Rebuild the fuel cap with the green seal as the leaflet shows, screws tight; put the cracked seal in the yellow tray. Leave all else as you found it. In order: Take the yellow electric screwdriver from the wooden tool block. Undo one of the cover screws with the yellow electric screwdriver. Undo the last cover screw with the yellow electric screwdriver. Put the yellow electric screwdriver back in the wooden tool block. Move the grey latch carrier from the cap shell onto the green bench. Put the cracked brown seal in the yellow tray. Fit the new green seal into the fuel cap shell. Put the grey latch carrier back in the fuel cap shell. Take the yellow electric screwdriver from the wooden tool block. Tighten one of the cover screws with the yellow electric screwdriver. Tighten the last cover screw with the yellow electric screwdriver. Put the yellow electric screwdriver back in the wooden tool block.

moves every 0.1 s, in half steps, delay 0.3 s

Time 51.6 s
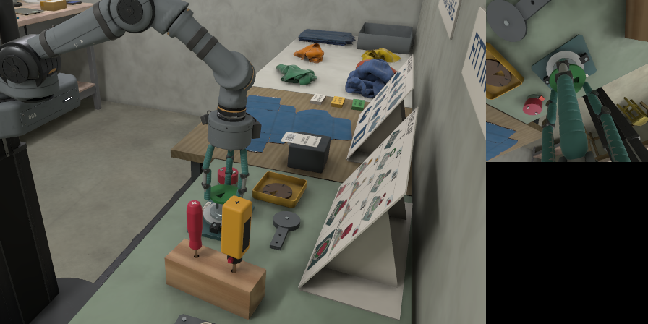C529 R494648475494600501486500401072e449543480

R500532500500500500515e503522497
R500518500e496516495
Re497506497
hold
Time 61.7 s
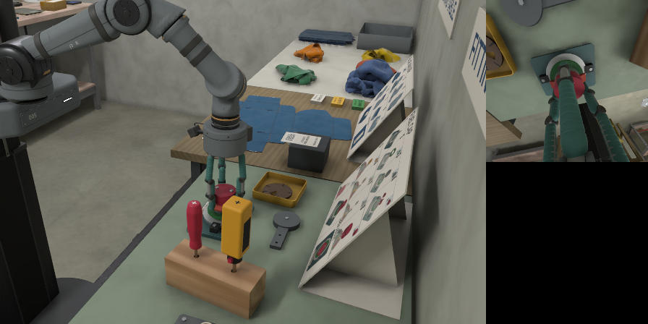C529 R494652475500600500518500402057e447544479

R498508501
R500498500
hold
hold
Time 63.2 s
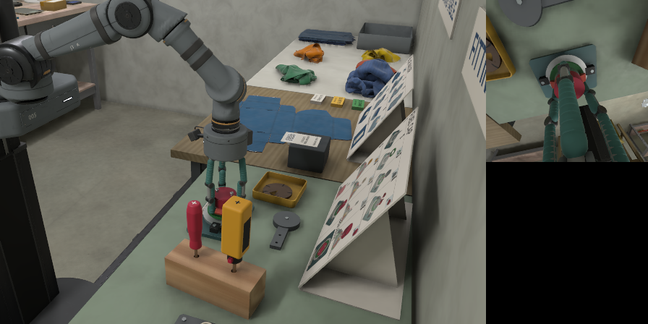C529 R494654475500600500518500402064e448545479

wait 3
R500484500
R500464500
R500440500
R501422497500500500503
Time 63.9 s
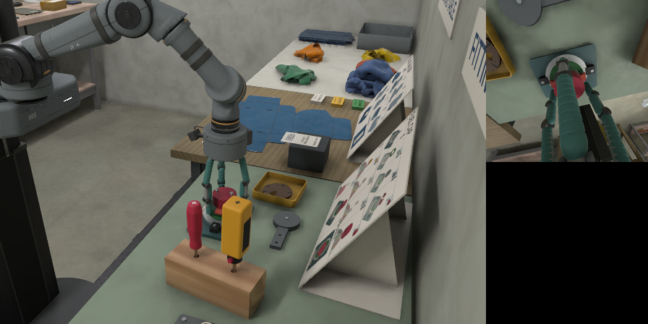C529 R494654475500600500518500402076e447545479

R502414482497502499500
R503414464497504497500
R505420447496504495500
R505428431495506493500
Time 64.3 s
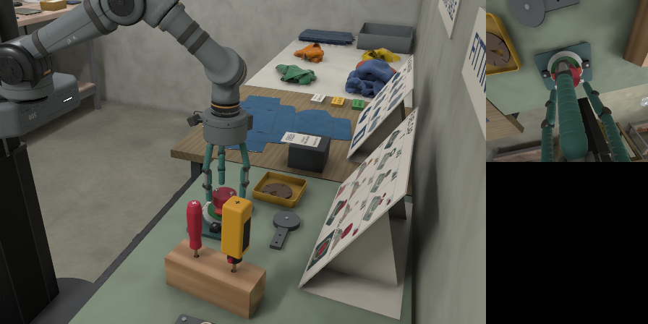C529 R494642475500600500518500402076e444538479

R504436423494508491500
R505440421494508491500
R506446416494508490500
R507450414494508490500
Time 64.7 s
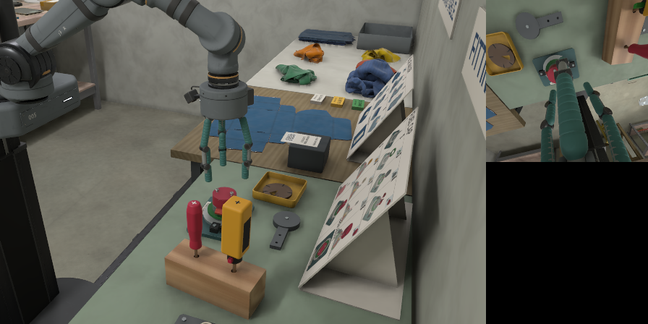C529 R495625464505600497515496401079e438530476

R506452412494508490500
R506454412493508488500
R508456411492508486500
R508458411493510488500
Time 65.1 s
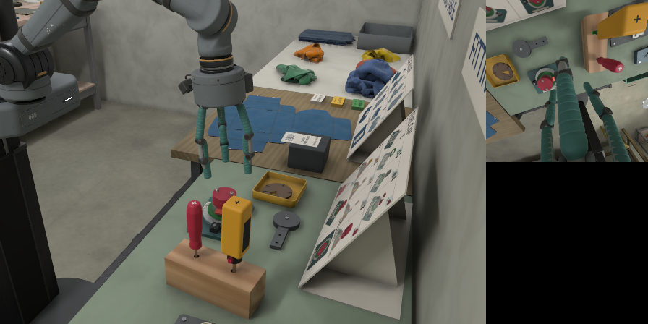C529 R496612446512599493508492401079e433527468

R506472412494510490500
R507488418494506490500
R506500438494504491500
R503504458496504495500
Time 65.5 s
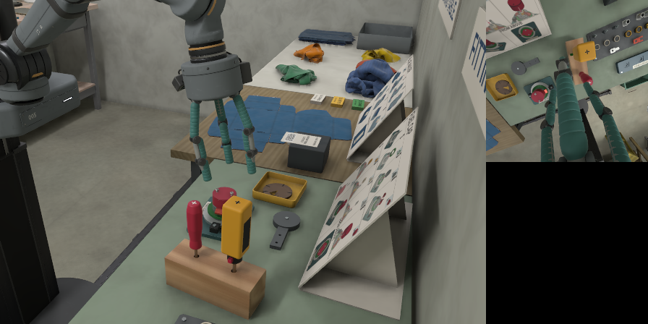C529 R498602427520597487501487401079e430527461

R503502480497502497500
hold
hold
hold
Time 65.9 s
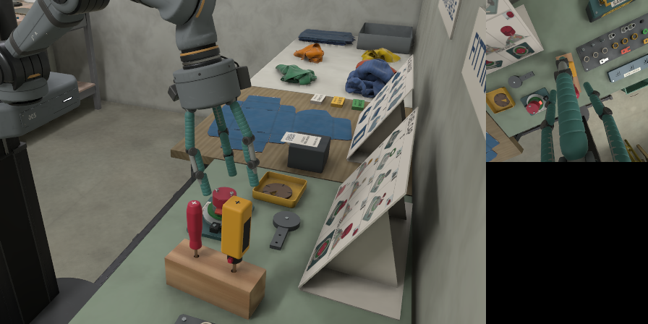C529 R499602413525595483496484401079e429531455

hold
hold
R504516499
R507530497
R510542494
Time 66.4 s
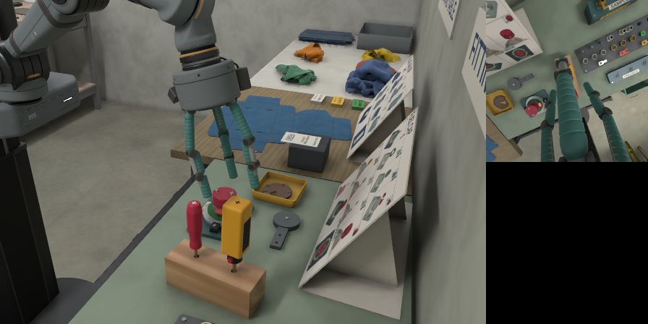C529 R499601412526595482496483402079e429531454

R509546494
R505542496
R504532499497500499500
R502518499
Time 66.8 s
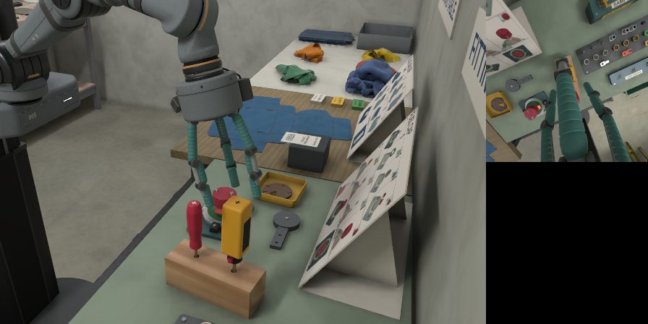C529 R500607411526595482496483402079e431533454

hold
hold
R500500500500500500460
R500500500500500500460
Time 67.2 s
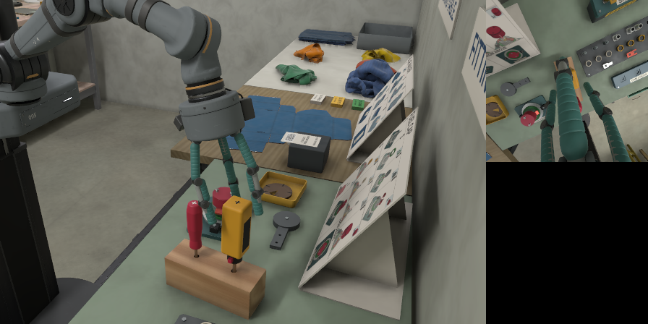C529 R501614411526595481495482402079e432535453

R501500502500500500460
R501500502500500500460
R500500500500500500460
R500500500500500500460
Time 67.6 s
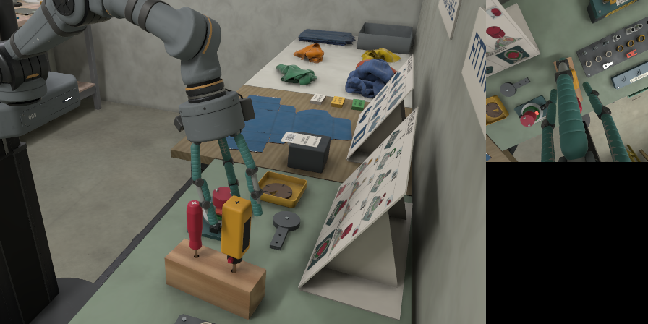C529 R501614411526595481495482402071e432535453

R500500500502500499460
R500500500502500499490
R500500500500500500490
R501500502500500500490
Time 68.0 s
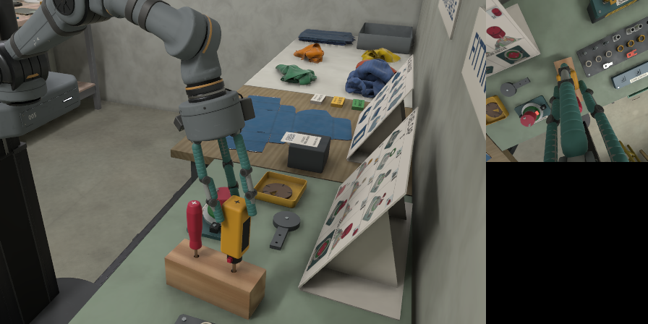C529 R501614411526595481496482402050e432535453

hold
hold
hold
hold
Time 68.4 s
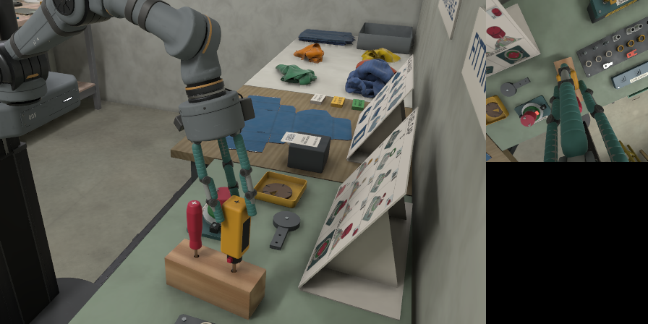C529 R501614411526595481495482402050e431535453

R500482500
R502462499
R502436499
R500420500
R500414500
R500420504500502500500
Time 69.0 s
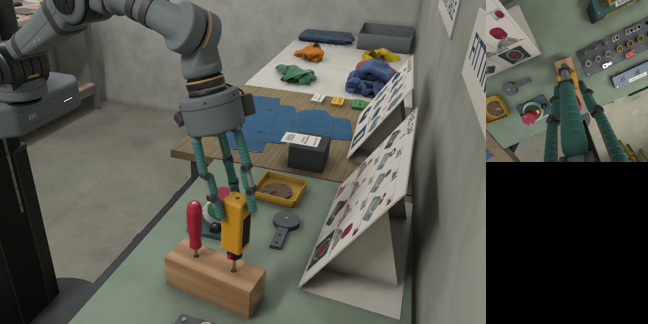C529 R502611411526595482496482402050e431535453

R491432527500506500500
R481444555500512500500
R467454580500516500500
R458466591502516499500e445430556
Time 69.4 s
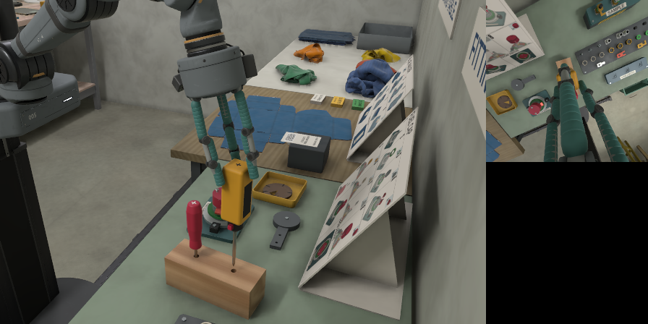C529 R501594412526595482495483402050e433534455

R453482594502516499500e437438553
R444496588503516501500
R434514579504518500500
R428528573504520500500
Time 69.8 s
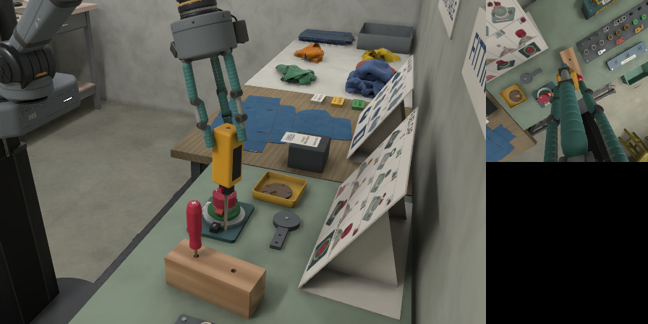C529 R495584427524595479485483403050e424520466

R424538569505520502500
R422544565505520502500
R423546562505518502500
R423544562505518502500
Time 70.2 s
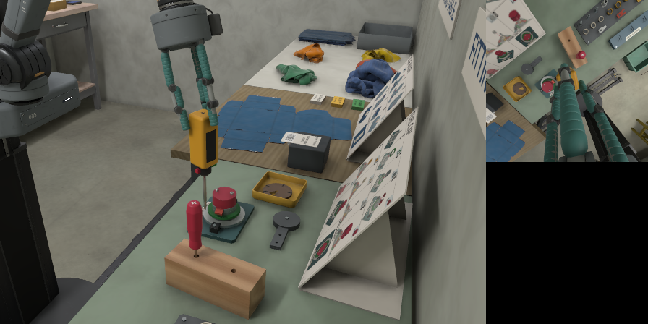C529 R482587444523595477472484405050e409509476

R423544562505518502500
R423544562503518503500
R425548560503518503500
R428554556504520500500
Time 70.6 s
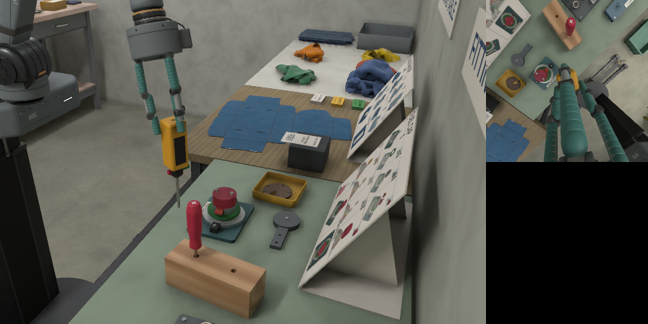C529 R466597458520595477459487410050e397505482

R440568545504520500500
R454582531505518502500e539506502
R475596512506516504500e573518489
R489600498505514502500e589532487
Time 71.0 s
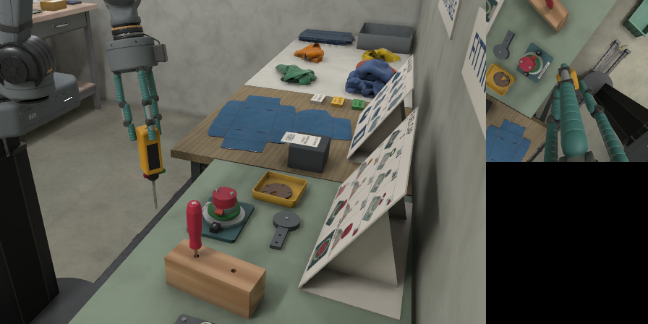C529 R450608470517596476447488416050e389503487

R493594494504512500500e582546489
R497582497504512500500e558554488
R502560499504510500500
R508536499
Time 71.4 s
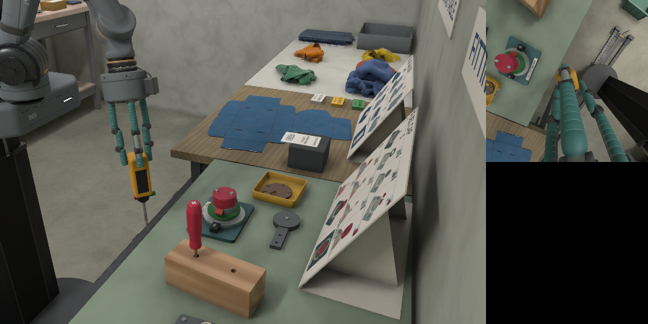C529 R443628473513596476437489423050e403507486

R520514501
R525502503
R526496505
R522496502
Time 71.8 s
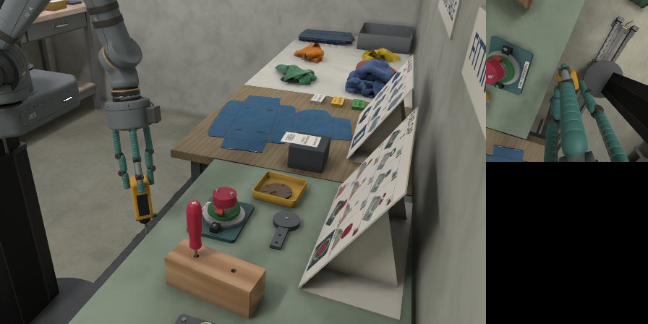C529 R444642473511597478433491427050e413516485

R518496502
hold
hold
R486490501
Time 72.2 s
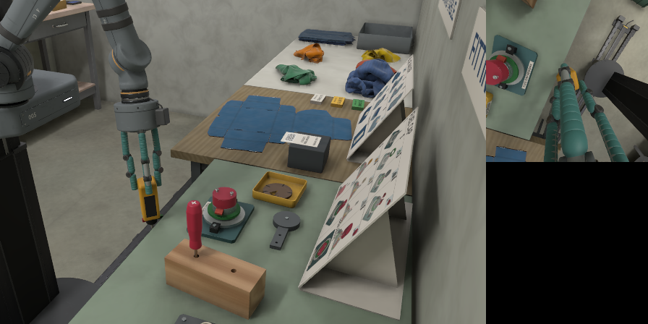C529 R448643474510597478433491427050e417517486

R471478503
R468452502497492499500e435470493
R481426501497484499500e418460487
R493406503496478500500e411454487
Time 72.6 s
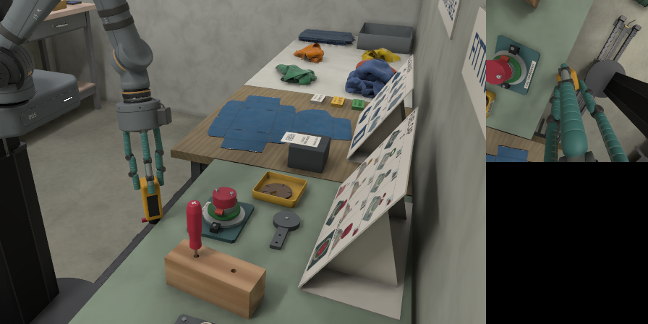C529 R449642474511597478433491427050e416517486

R501398502496474500500
R512396504496472500500
R525400503496472500500
R548408503494474500500
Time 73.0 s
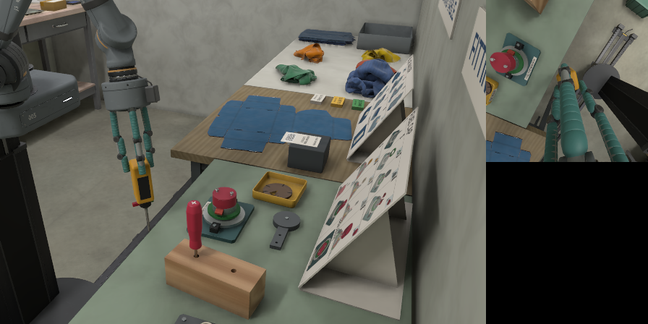C529 R444627474515596477440490420050e400509484

R568420503494476500500
R582434502496476500500
R591444501496476500500
R597454501495474498500
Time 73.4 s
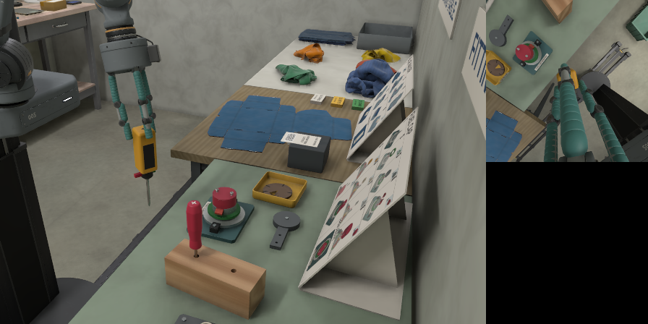C529 R449606475519596478458488410049e387504482

R600464502495474498500
R598476503495474498500
R591484503497476497500
R570490503497480497500
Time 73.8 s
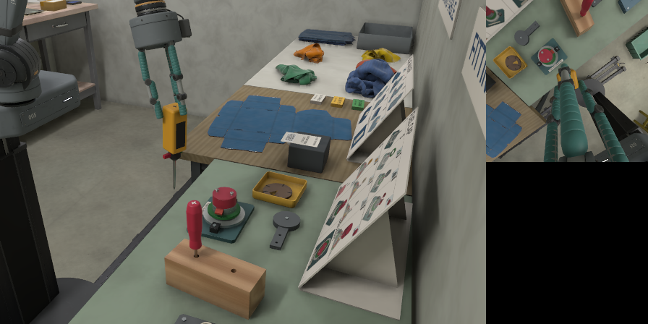C529 R468594476522595479476485404049e396505484

R546494501497486497500
R522496500
R506496500
hold
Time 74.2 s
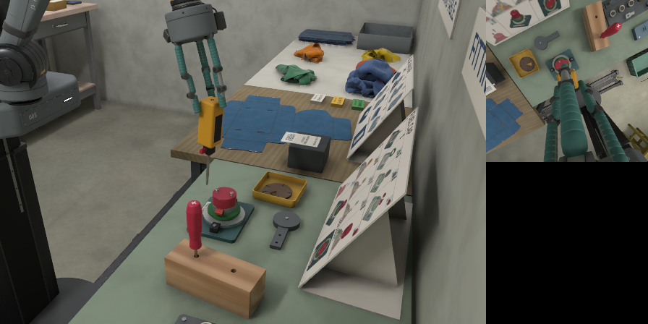C529 R487590477525595481493483402049e410510486

hold
hold
hold
hold
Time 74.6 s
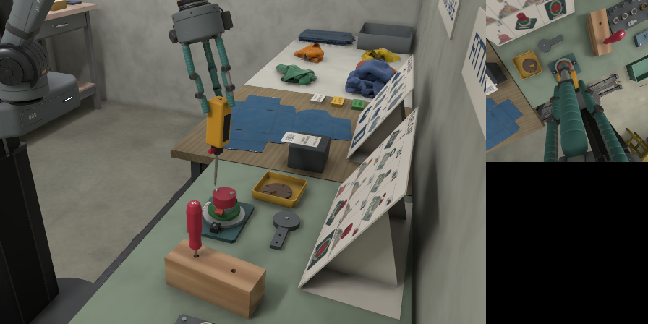C529 R490590477527595481495482402049e412510486

R497498499
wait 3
R497502503499500496500
R494506507499500492500
R491512506500500494500
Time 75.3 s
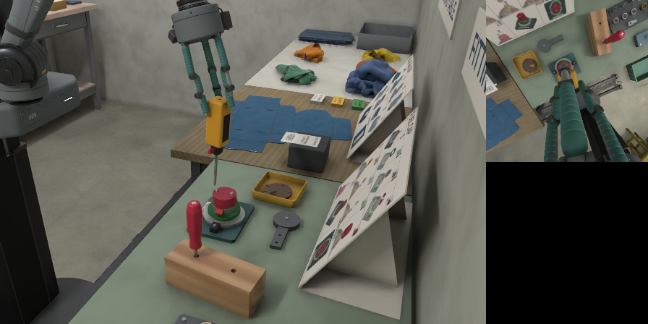C529 R490590477527595481495482402049e412510486

R494514502501500497500
R498518501
R500518500
R498520501
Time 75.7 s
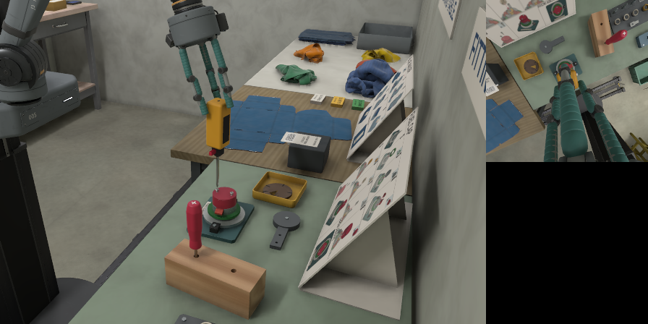C529 R489592477531593481494481402049e409509486

R500528500
R502528499
hold
hold
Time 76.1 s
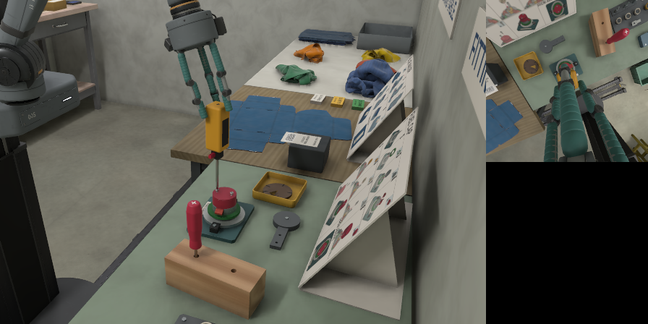C529 R488593478532593480494481402049e409509486

R501528497
R501528497503500501500
hold
hold
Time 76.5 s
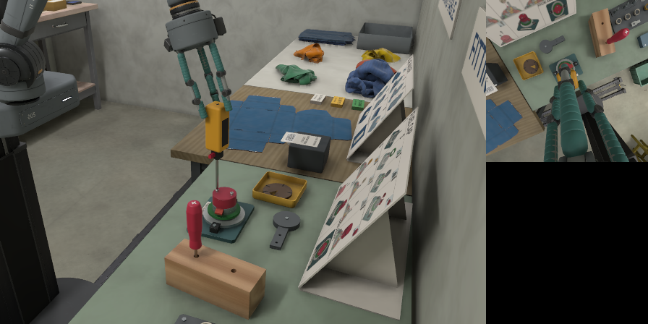C529 R488593478531593480494481402049e410510486

hold
hold
hold
hold
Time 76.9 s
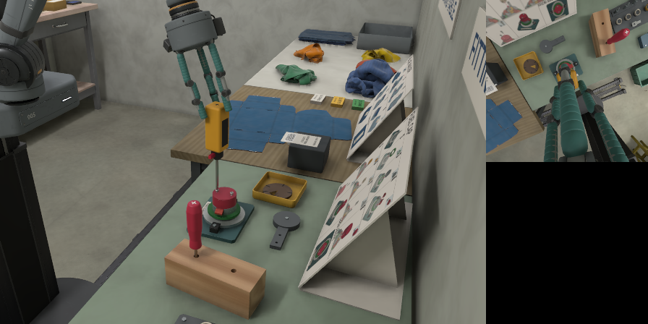C529 R488594478532593480495481402049e409510486

hold
hold
hold
hold
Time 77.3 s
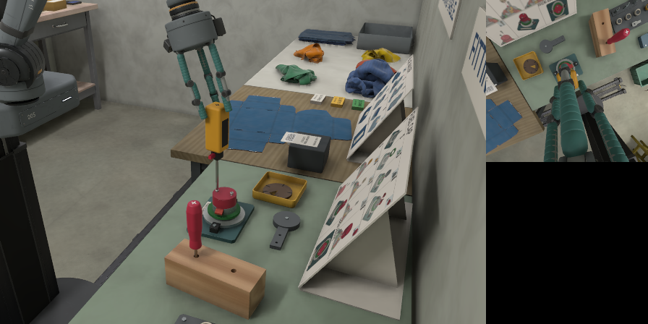C529 R488594478532593480495481402049e409510486

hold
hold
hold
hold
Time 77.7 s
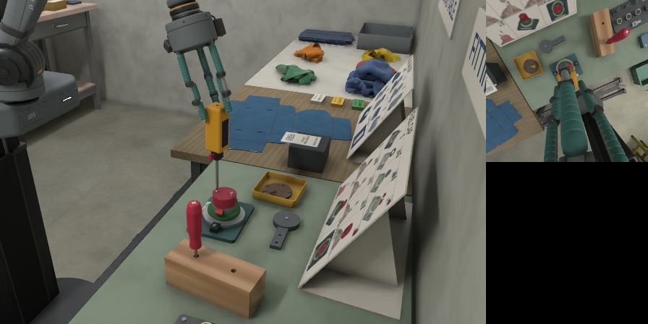C529 R488594478532593480495481402049e409510486

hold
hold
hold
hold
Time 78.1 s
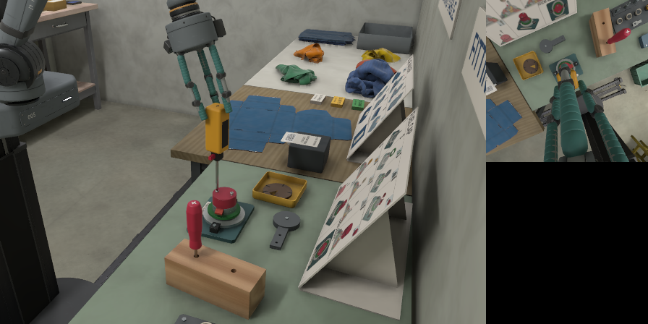C529 R489594478532593481495481402049e410510486

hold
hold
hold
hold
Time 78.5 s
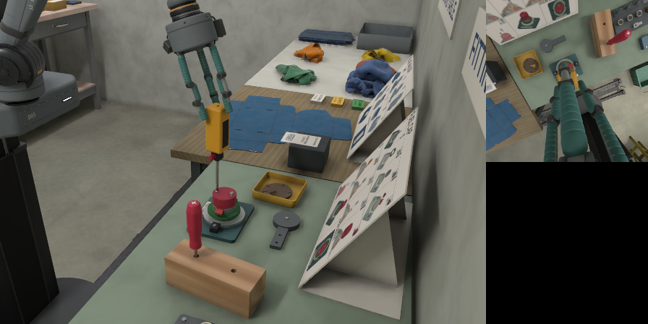C529 R489594478532593481497481402049e409510486

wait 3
R501504497
R504486499
R522470491
R541458484
